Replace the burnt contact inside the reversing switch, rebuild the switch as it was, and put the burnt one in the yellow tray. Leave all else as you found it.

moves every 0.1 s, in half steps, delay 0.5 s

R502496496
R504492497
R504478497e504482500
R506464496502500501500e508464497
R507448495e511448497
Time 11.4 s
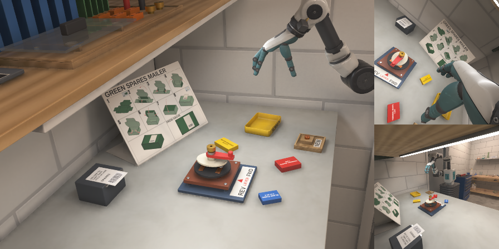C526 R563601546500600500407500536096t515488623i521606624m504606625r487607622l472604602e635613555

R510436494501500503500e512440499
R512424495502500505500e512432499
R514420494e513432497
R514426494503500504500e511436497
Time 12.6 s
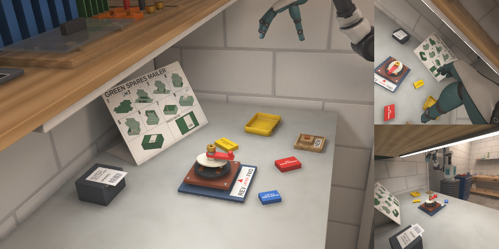C526 R568567544494600503407494536096t515488623i521606624m504606625r487607622l472604602e641583553

hold
hold
hold
hold
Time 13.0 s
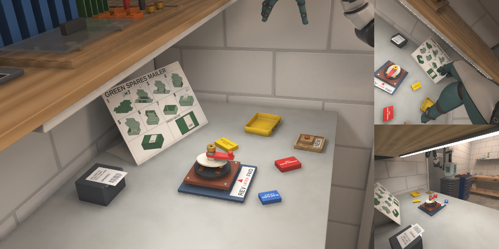C526 R569558543493600503407492537096t515488623i521606624m504606625r487607622l472604602e642574552

B501501501
B504506507
B508515517
B514525528
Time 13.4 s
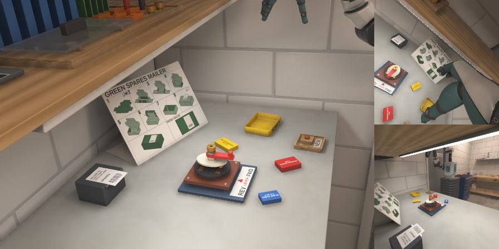C526 R568559543493600503407492536096t515488623i521606624m504606625r487607622l472604602e642574552

B519535538
B524543548
B526550556
B529556562
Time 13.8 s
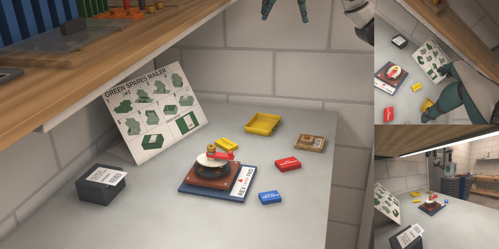C526 R566558537492600503406492534096t515488623i521606624m504606625r487607622l472604602e639574549

B531559565
B532562569
B532563570
B531562569
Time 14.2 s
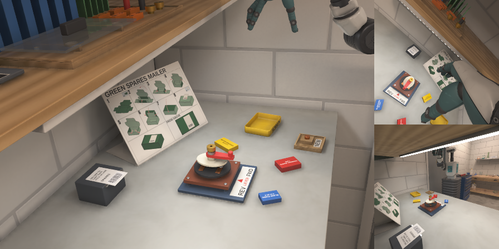C526 R546559500492600502402492520096t515488623i521606624m504606625r487607622l472604602e620574526

B530558565
B528554560
B525548553
B522540546
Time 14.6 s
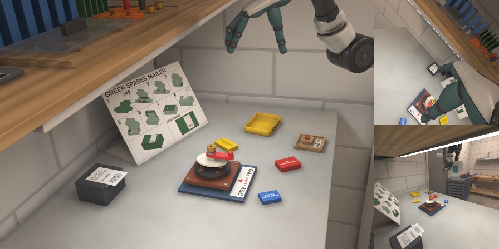C526 R531559448492600500400492500096t515488623i521606624m504606625r487607622l472604602e598574488

B517532536
B513522526
B507513514
hold
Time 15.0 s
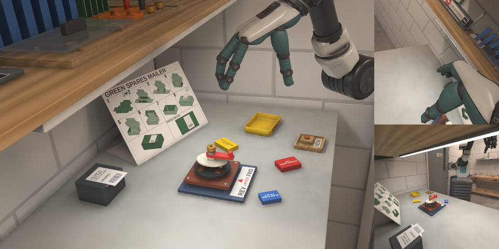C526 R527558406492600500401492485096t515488623i521606624m504606625r487607622l472604602e586574451

hold
hold
hold
hold
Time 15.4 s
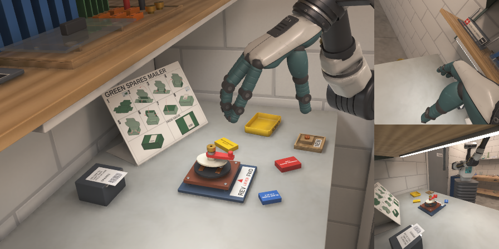C526 R527558383492600499403492477096t515488623i521606624m504606625r487607622l472604602e582574434

hold
hold
hold
hold
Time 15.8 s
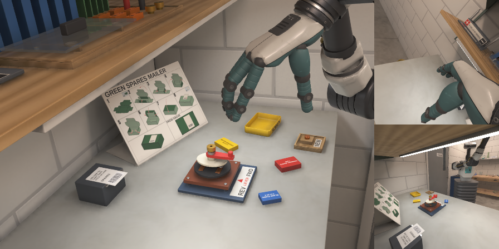C526 R527558386492600498403492477096t515488623i521606624m504606625r487607622l472604602e582574434

hold
hold
R501498498
R496498500497504501500
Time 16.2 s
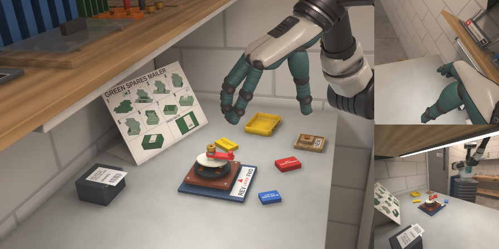C526 R527558385492600499403492477096t515488623i521606624m504606625r487607622l472604602e582574434

R490498502495506504500
R482502504492510507500
R473502504489514508500
R465504507486518511500
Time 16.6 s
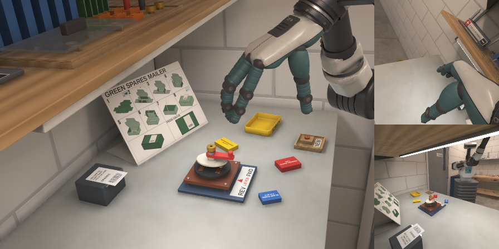C526 R527558385492600499403492477096t515488623i521606624m504606625r487607622l472604602e582574434

R459504510485520512500
R452506514481524515500
R446506517479526519500
R442506522477528519500
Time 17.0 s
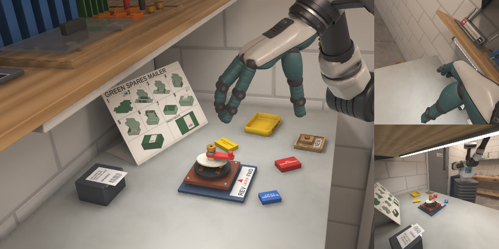C526 R521559385487599493402486486096t515488623i521606624m504606625r487607622l472604602e581576434

R439504527475530523500
R436504532473532527500
R433506538469534529500
R434504545468534531500
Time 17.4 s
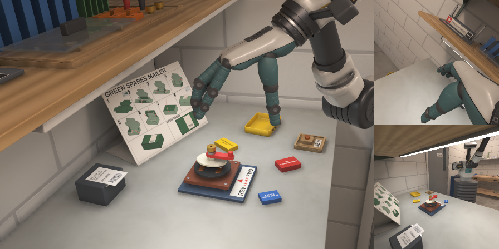C526 R510561388474595482403475506096t515488623i521606624m504606625r487607622l472604602e580582436

R438502551468532535500
R443500558468532540500
R450498562466530543500
R458496564467526546500
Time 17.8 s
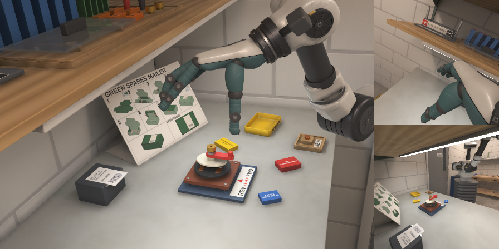C526 R495562395452583472414462534096t515488623i521606624m504606625r487607622l472604602e579591438

R467498568469524547500
R478496570472520551500
R491494565474514554500
R500492565478510556500
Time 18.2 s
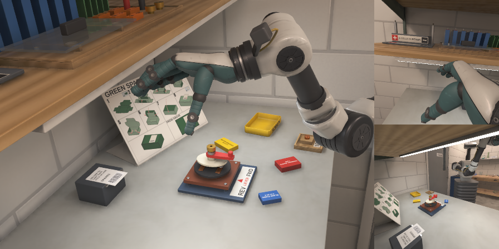C526 R482561407425558468437453561096t515488623i521606624m504606625r487607622l472604602e579603441

R505488568482506556500i500509497
R511480566491500556500i500512496m499507499
R517472563503496555500i499511496m499509499r501508498
R523458557514494557500i499509497m500513499r502514497
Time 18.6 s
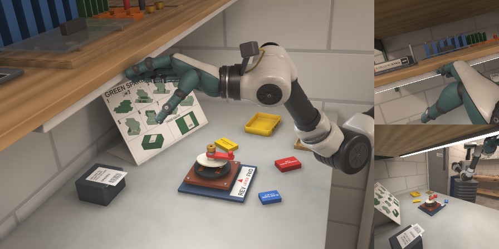C526 R477559420407521470463448577096t515488623i521598627m504601626r487606622l472604602e582618445

R531446545525490556500m500517498r502520496
R531446532534486551500i500498501m501523497r502530494
R521466515543480543500i500496502m500508498r503529495
R512496499550478530500m500497501r501510497
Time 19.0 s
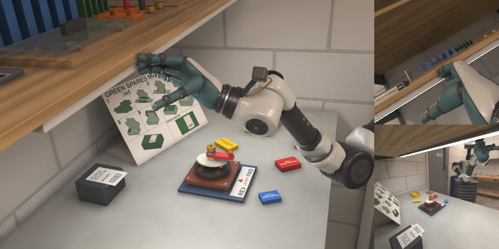C526 R479558430406488469481444581096t515488623i521606624m503595626r485591624l472604602e586630451

R513516489553476520500m500493502r500496501e492510559
R513534484555476511500m500494501r499492502
R509550487557476498500
R502564496556478488500
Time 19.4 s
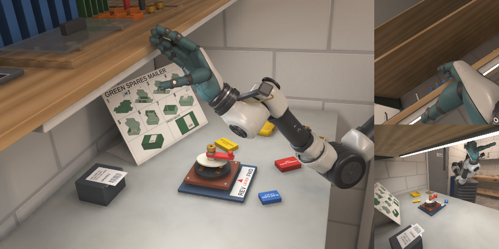C526 R485550436418464455497425566096t515488623i521608623m504614624r488614620l472604602e585634462

R496582507555482477500
R491596522554486469500
R489602535551492461500
R488604550548498455500
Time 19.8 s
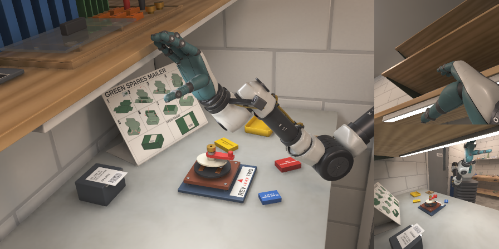C526 R487558433430480431496405532096t515488623i521606624m504607625r488608621l472604602e584637473

R490604562545506451500
R495602579543512448500
R501596590536518447500
R506588602535526446500
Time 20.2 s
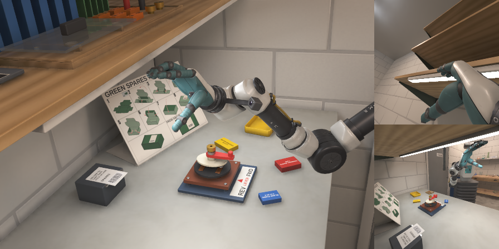C526 R484582438440528425470405489096t515488623i521606624m504607625r488608621l472604602e584638484

R510578607531530448500
R517568610526536450500
R523560613522538453500
R529548609521540459500
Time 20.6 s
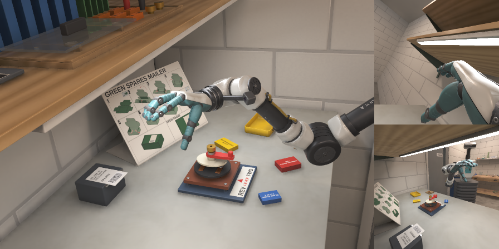C526 R483603454450564441440425470096t515488623i521606624m504607625r488607621l472604602e585638494

R534538608519542463500
R537530602516544465500
R540522597514544469500
R540516588514542473500
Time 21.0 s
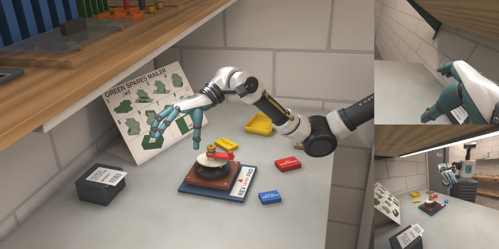C526 R487620481468590469410461480096t515488623i521606624m504607625r488607621l472604602e586637503

R541508577512540477500
R539502568510536480500
R537500559508532484500
R534498551508530488500
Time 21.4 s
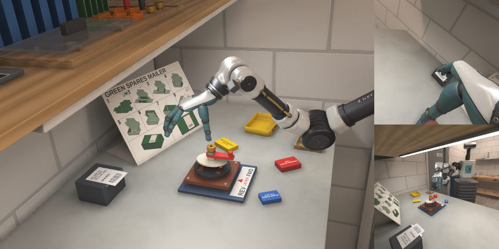C526 R495627504484598486401485507096t515488623i521606624m504607625r488607621l472604602e588635510

R532496543507526490500
R527496534505522491500
R523494525504518493500
R516496517503512495500
